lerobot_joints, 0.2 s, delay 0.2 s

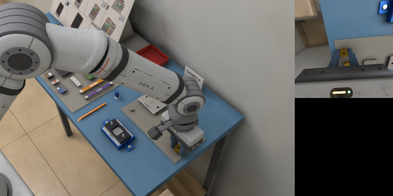R joints 29 32 100 0 48 -25, 535 -265 18, 0 0 -100, 7 100 0, 25. Torso joints 370. Camera 145 -549 792, 44 47 -76, 73 -69 0
{"j1.pos": 29.1, "j2.pos": 31.8, "j3.pos": 100.0, "j4.pos": 0.0, "j5.pos": 48.3, "j6.pos": -25.2, "grip.pos": 22, "t1.pos": 369.6}

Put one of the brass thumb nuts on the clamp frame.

{"j1.pos": 28.6, "j2.pos": 28.3, "j3.pos": 100.5, "j4.pos": 0.0, "j5.pos": 51.3, "j6.pos": -26.7, "grip.pos": 17, "t1.pos": 369.6}
